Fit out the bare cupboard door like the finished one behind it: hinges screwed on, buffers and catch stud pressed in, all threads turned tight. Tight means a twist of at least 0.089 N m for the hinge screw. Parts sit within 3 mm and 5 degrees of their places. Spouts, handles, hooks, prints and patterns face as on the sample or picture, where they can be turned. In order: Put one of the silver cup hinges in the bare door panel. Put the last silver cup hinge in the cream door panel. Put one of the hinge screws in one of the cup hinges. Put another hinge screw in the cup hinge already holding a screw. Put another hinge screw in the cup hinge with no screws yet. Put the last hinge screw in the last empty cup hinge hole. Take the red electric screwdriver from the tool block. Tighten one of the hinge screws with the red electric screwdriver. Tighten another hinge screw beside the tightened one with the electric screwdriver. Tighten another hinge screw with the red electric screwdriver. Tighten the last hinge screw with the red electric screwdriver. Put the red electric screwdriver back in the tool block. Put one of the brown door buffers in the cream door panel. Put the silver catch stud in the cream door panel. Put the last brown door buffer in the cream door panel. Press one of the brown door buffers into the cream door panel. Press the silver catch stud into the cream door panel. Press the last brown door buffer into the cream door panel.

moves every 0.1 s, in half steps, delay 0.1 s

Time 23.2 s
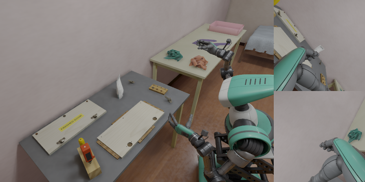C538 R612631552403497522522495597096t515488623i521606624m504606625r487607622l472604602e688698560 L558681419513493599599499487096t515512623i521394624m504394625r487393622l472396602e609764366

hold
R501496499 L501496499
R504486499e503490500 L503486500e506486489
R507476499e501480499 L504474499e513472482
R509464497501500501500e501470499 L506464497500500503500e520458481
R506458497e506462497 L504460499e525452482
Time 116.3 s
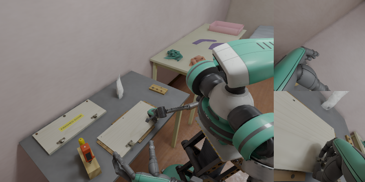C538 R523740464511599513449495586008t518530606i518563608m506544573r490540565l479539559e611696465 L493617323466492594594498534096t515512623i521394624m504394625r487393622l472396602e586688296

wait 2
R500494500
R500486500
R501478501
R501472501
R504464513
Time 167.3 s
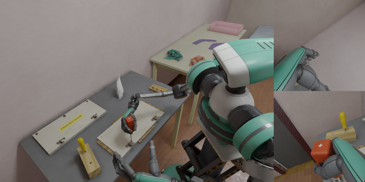C538 R487701409537549421410499457012t516530623i521558624m504556623r488570621l473571609e570689484 L494617323466492594594498534096t515512623i521394624m504394625r487393622l472396602e586688296

hold
Rt499513497i499498499l499499500
hold
hold
R500504500500502500500
R500500500500500500500
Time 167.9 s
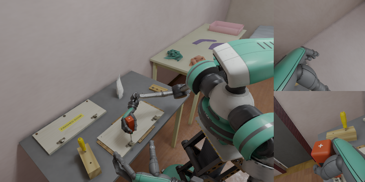C538 R487701409538549421410499456012t514529623i521558624m504555623r488569621l473572609e569689484 L494617323466492594594498534096t515512623i521394624m504394625r487393622l472396602e586688296

R500498500500494500500
R500496500500490500500t501514496i500497499l499498500
R501496501501486501500
R501496501501484501500
R501494501501488501500
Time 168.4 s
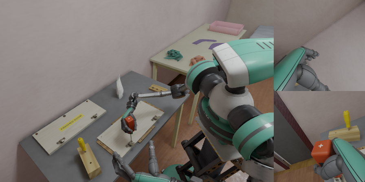C538 R488700409545549425414499448011t515531623i521558624m504556623r488570621l472572609e565688483 L493617323466492594594498534096t515512623i521394624m504394625r487393622l472396602e586688296

R501492501
R501488501
R501488501
R500492500
hold
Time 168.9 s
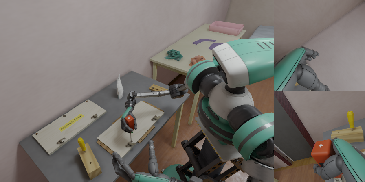C538 R488699410548549427416499445010t514531623i521558624m504555623r488569621l472572609e564687484 L493617323466492594594498534096t515512623i521394624m504394625r487393622l472396602e586688296

hold
hold
R496484493500504500500t502512497i500498500
R488472484500508500500
R473470465500514503500
R462482451500518503500
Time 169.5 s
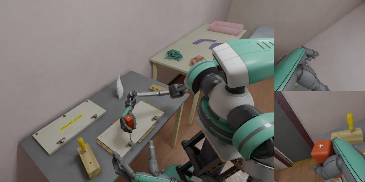C538 R486695407545549425414499448011t515531623i521559624m504555623r488569621l472571609e563687483 L493617323466492594594498534096t515512623i521394624m504394625r487393622l472396602e586688296

R467498457499518501500
R481514474500514500500
R493514490500508500500
hold
hold
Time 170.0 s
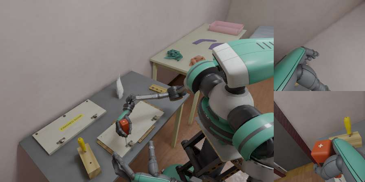C538 R480696399536548420409499458011t515531623i521559624m504555623r488569621l472572609e561689479 L493618323466492594594498534096t515512623i521394624m504394625r487393622l472396602e586688296

hold
R500502500
R500504500
R501506501
R501506501
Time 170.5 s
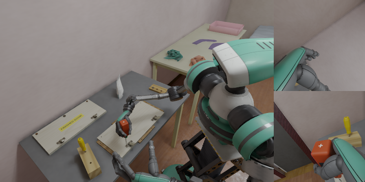C538 R480697399536548420409498458011t515531623i521559624m504555623r488569621l472572609e562690479 L493618323466492594594498534096t515512623i521394624m504394625r487393622l472396602e586688296

R500506500
R500504500
R500504500i500496499l501498500
R501506501
R501508501
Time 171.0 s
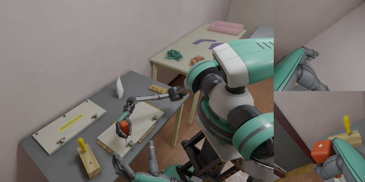C538 R480699399536548420409498458011t515531623i521558624m504555623r488569621l472571609e562690478 L493617323466492594594498534096t515512623i521394624m504394625r487393622l472396602e586688296

hold
R500510500
hold
hold
hold
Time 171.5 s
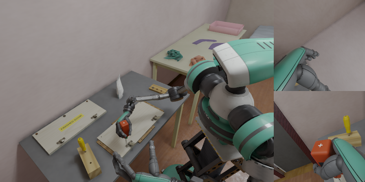C538 R480699399535549420409498458011t516531623i521558624m504555623r488569621l472571609e562690478 L494617323466492594594498534096t515512623i521394624m504394625r487393622l472396602e586688296

hold
Rt499512497i500497499
hold
R501508501
hold
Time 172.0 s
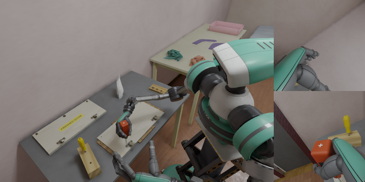C538 R480699399535549420409498458011t516531623i521558624m504555623r488569621l472571609e562690478 L494617323466492594594498534096t515512623i521394624m504394625r487393622l472396602e586688296

R500508500
R500508500
hold
R501510501
hold
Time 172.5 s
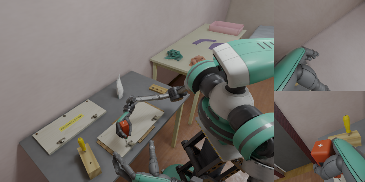C538 R480699399535549420409498458011t516531623i521558624m504555623r488569621l472571609e562690478 L494617323466492594594498534096t515512623i521394624m504394625r487393622l472396602e586688296

hold
hold
R500510500
hold
hold
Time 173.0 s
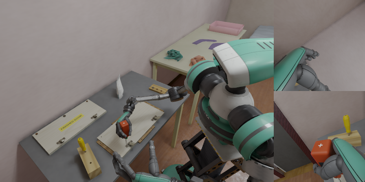C538 R480700399535549420409498458011t516531623i521558624m504555623r488569621l472571609e562690478 L494617323466492594594498534096t515512623i521394624m504394625r487393622l472396602e586688296

hold
hold
R501510501
hold
hold
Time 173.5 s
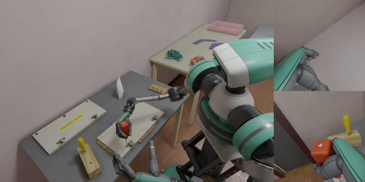C538 R480700400535549420409498458011t516531623i521558624m504555623r488569621l472571609e562690478 L494617323466492594594498534096t515512623i521394624m504394625r487393622l472396602e586688296

R500510500
hold
hold
hold
hold
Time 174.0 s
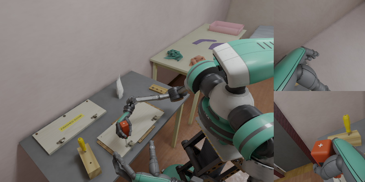C538 R480700400535549420409498458011t516531623i521558624m504555623r488569621l472571609e562690478 L494617323466492594594498534096t515512623i521394624m504394625r487393622l472396602e586688296

R501510501
hold
hold
R500510500
hold
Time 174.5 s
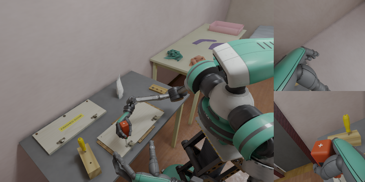C538 R480700400535549420409498458011t516531623i521558624m504555623r488569621l472571609e562690478 L494617323466492594594498534096t515512623i521394624m504394625r487393622l472396602e586688296

hold
hold
R501510501t498512497l501498500
hold
R500508500
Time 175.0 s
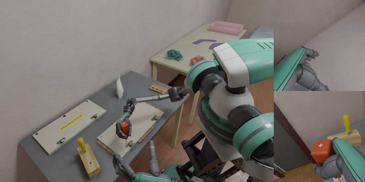C538 R480701400536549420409498458011t516531623i521558624m504555623r488569621l473571609e562690478 L494617323466492594594498534096t515512623i521394624m504394625r487393622l472396602e586688296

hold
hold
hold
hold
hold
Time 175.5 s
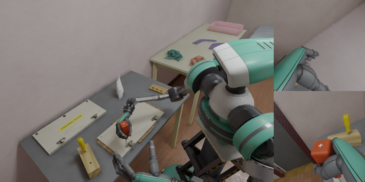C538 R480701400536549420409498458011t515530623i521558624m504555623r488569621l473571609e562690478 L494617323466492594594498534096t515512623i521394624m504394625r487393622l472396602e586688296

Ri500499500m500501500l499499500
hold
hold
Rt501514497
hold
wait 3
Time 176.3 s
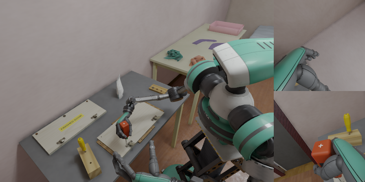C538 R480701400537549421410499457013t514529623i521559624m504556623r488568621l473571609e561690478 L494617323466492594594498534096t515512623i521394624m504394625r487393622l472396602e586688296

R500504500
R500500500500500500500
R500498500500494500500
R501498501499490501500t502514497i500496499
R501498501499486501500
R501496501500484500500
R503494500i500498500
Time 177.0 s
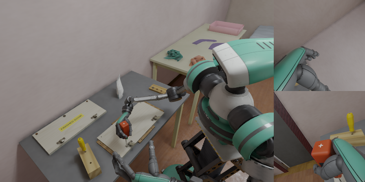C538 R480701400544548424414499449012t515530623i521558624m504556623r488569621l472571609e558689477 L493617323466492594594498534096t515512623i521394624m504394625r487393622l472396602e586688296

R501492501
R501490501
R501488501
hold
R500496500
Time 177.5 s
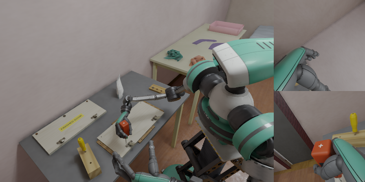C538 R481699400546548426415499447012t515530623i522559625m504556623r488569621l472571609e557688477 L493617323466492594594498534096t515512623i521394624m504394625r487393622l472396602e586688296

hold
hold
R500482500
R500464500501502501500
R496452498501508501500
R492454494500518500500
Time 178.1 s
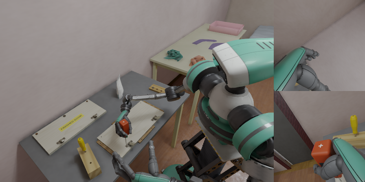C538 R481695400545549425415499448012t515530623i522559625m504556623r488569621l472571609e557687478 L493618323466492594594498534096t515512623i521394624m504394625r487393622l472396602e586688296

R475458485500528500500
R457464475501536501500
R443468466501538501500
R436474462500540500500
R432478460500542500500
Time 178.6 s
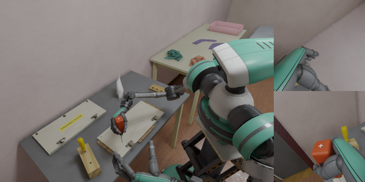C538 R470685394523549416404499473012t515530623i522559625m504556623r488569621l472571609e554687476 L493617323466492594594498534096t515512623i521394624m504394625r487393622l472396602e586688296

R432480460501542501500
R433482459500540503500t503513497i499497499
R433484459500542503500
R432486457501542501500
R430486459501542501500
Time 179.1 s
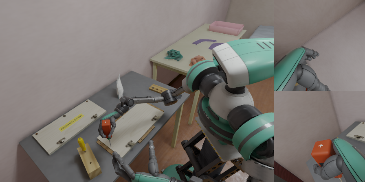C538 R451681383491548413400498509012t515530623i521558624m504556623r488569621l472571609e547689461 L493617323466492594594498534096t515512623i521394624m504394625r487393622l472396602e586688296

R432490457501542501500
R430494456503542500500e471492409
R432496454503542500500e462478423
R432496454501542501500e458466432
R439504459500540500500e461462438
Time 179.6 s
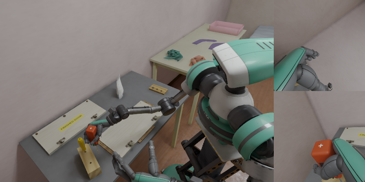C538 R431680372461549422410498544012t515530623i521558624m504556623r488569621l472571609e539686441 L493618323466492594594498534096t515512623i521394624m504394625r487393622l472396602e586688296

R451512463501538499500e465462445
R471520475503530500500e475472465
R488522487501520501500e486482485
R497516497
hold
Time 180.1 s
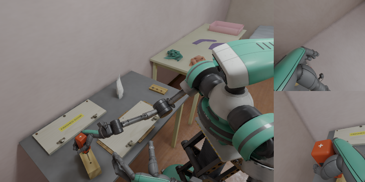C538 R421684366443548434424498565012t515530623i521558624m504556623r488569621l472571609e533680433 L493618323466492594594498534096t515512623i521394624m504394625r487393622l472396602e586688296

hold
hold
R503506500501500499500
R504514502e497498508
R503516503501500499500e494496514
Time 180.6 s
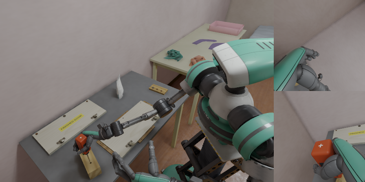C538 R422686366443549434424498565012t515530623i521558624m504556623r488569621l472571609e533680434 L493618323466492594594498534096t515512623i521394624m504394625r487393622l472396602e586688296

R500512503e493496513
R501512501501500499500e497498506
R501510499
hold
R503500500
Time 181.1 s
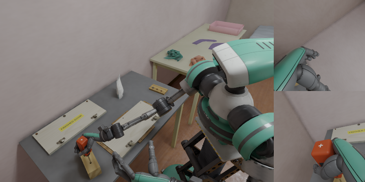C538 R422690366443549435424498565012t515530623i521558624m504556623r488569621l472571609e533680435 L493617323466492594594498534096t515512623i521394624m504394625r487393622l472396602e586688296

hold
Rt501513497l501498500
R501500501
R501510501
R501522501
R500532500
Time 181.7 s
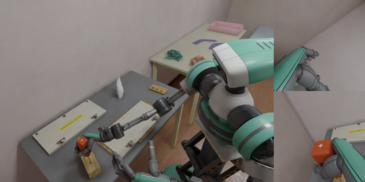C538 R422691366443549435424498565012t515530623i521558624m504556623r488569621l472571609e533680435 L493618323466492594594498534096t515512623i521394624m504394625r487393622l472396602e586688296

R501544501
R501558501
R499560501t500515495i500493497r500499500l499499500
R497532500
R503528503
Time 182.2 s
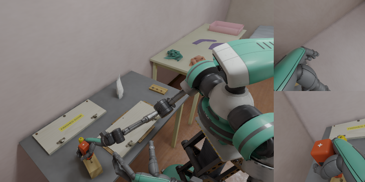C538 R421700366443549435424498565009t516532622i521557624m504556623r488568620l472571609e535682434 L493618323466492594594498534096t515512623i521394624m504394625r487393622l472396602e586688296

R503520500i500496499l501498500
hold
hold
hold
hold
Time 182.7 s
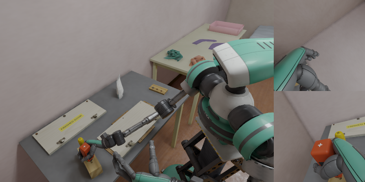C538 R422704366443549435424498565009t517533622i521557623m504556623r488568621l473571609e536682433 L493617323466492594594498534096t515512623i521394624m504394625r487393622l472396602e586688296

R500500500500500500500t501510497i500497499l500499500
Rt500503499i500499500
Rt500499500i500501500r500501500l500501500
Ri500502500m500502500r500502500l500502500
Rt500499500i500502500m500503500r500503500l500503500
Rt500499500i500502500m500504500r500503500l500503500
Rt500495501i500508501m500508501r500506500l500505500
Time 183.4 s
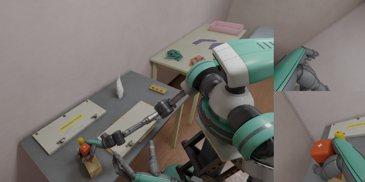C538 R422704366443549435424498565016t516528623i521560624m504559623r488571621l473574609e536682433 L493617323466492594594498534096t515512623i521394624m504394625r487393622l472396602e586688296

Rt499486501i500518501m500516502r500511501l500510500
Rt499476501i500527501m500521502r500516501l500514500
Rt499470499i499532498m500522501r500518501l500513499
R499500499t499474499i500517500m500516501r500513500l500508498
Rt500492500i500504500m500510500r500506500l500504498
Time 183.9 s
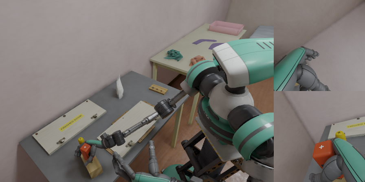C538 R422704366443549435424498565078t515497623i521594624m504586625r488592622l473591608e535682433 L493618323466492594594498534096t515512623i521394624m504394625r487393622l472396602e586688296

Rt500504501m500504500r500500499l499502499
Rt500508501i500496501r500497500l499502499
Rt500506500r500498500
hold
Rt500502500
R501498501t500498500i500503500m500503500r500503500l499506498
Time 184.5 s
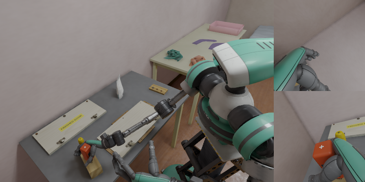C538 R422704366443550435424498565072t515503624i521590625m504590625r488591622l473589609e535682433 L493617323466492594594498534096t515512623i521394624m504394625r487393622l472396602e586688296

R510492510t500492500i500509500m500509500r500508500l500507497
R516484520i500509500r500508500l499507497e508512531
R522480526m500506500l499507497e507514540
R526478528e507510545
R529476530e510510548
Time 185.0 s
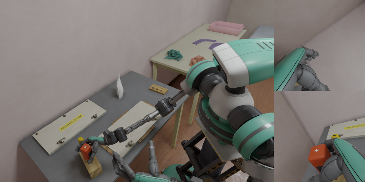C538 R426700371442550435424498565089t515495624i521599626m504599625r488599622l472598606e537685441 L493618323466492594594498534096t515512623i521394624m504394625r487393622l472396602e586688296

R532472533e513512548
R540466542
R544460549
R538464543
R527476532
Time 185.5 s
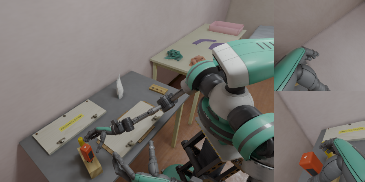C538 R436692382443550435424498565090t515494624i521599626m504599625r488599622l472600605e542688454 L493617323466492594594498534096t515512623i521394624m504394625r487393622l472396602e586688296

R512486516
R504496504
hold
hold
hold
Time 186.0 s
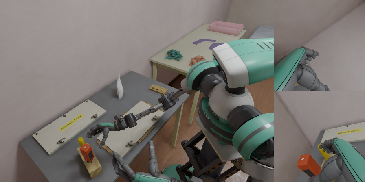C538 R438690384443550435424498565090t515494624i521599626m504599625r488599622l472600605e543688456 L493618323466492594594498534096t515512623i521394624m504394625r487393622l472396602e586688296

Rt500499500i499501500m500494500r500499500
Rt500497500i497503499m500472493r500481498l501492503
Rt500495500i496505499m501451472r501452482l504465503
Rt500495499i495505498m502454457r502445458l507442483
Rt500496499i497503499m501474459r502464451l505451458
Rm501493480r501487467l503476453
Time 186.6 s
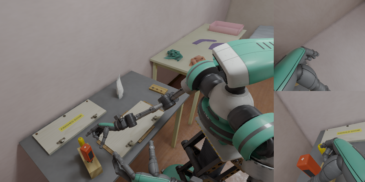C538 R438690384443550435424498565071t515489623i516605624m505545584r489541583l478542590e543688456 L493618323466492594594498534096t515512623i521394624m504394625r487393622l472396602e586688296

Rm501498493r501498487l500496472
Rm500499496r500500497l501500492
R500496500t500508502i500497501r500500495l500501497
R500482500t500513502i500492502m500500497
R503468506501502499500t500515500i500489501l500501498
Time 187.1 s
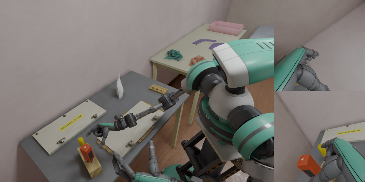C538 R438689384443550435424498565064t515494625i515602625m506543575r490540567l478539560e543688456 L493618323466492594594498534096t515512623i521394624m504394625r487393622l472396602e586688296

R518470530502508490500t500511497i500486499e494492517
R531482559503516483500t500509492i500489494e505494534
R543498583503518477500t501511484i500488486
R551510598505520476500t501510485i501489484
R555518602505520476500t501511489i501490488
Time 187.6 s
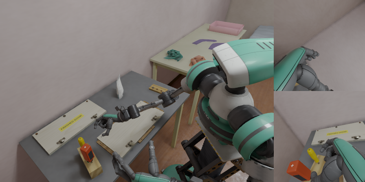C538 R446686400443560444433506574033t516514611i516580613m506544574r490540566l479539560e546688465 L493617323466492594594498534096t515512623i521394624m504394625r487393622l472396602e586688296

R555520602505520476500t501511496i501490495
R554520600505520476500t501510499i501490499e537494559
R554522600505520476500t500502499i500498499m500500499
R557522601505520476500t499497500i500499500m500500499
R558524599505518476500t499499500i500498500m500500501
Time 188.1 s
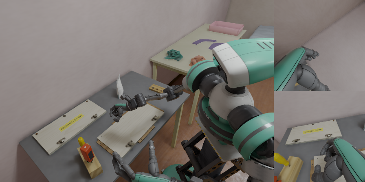C538 R460692427447573456450515585019t517523606i517571607m506544574r490540566l479539560e556687479 L493618323466492594594498534096t515512623i521394624m504394625r487393622l472396602e586688296

R558522599505520476500t500501500m500500501
R558522599505520476500t501504500e545484551
R560524598505520476500t500501500e547480549
R561526599505520476500t501506498i501494498m500500498r500501498l500500498
R561524599505520476500t500501500i500499500m500500499r500501500l501500500
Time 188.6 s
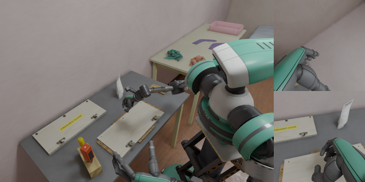C538 R476698452457584467469520593014t517525606i517567607m506543574r490540566l479539559e569683491 L493617323466492594594498534096t515512623i521394624m504394625r487393622l472396602e586688296

R562524598505520476500t501504499i501496499m500500499r500500499l500500499
R563526595505520476500t500500501i499503501m500500501r500500501l500500501
R563526595505520476500
R564526596505520476500t500499501e552486517
R565528595505522476500e552486514
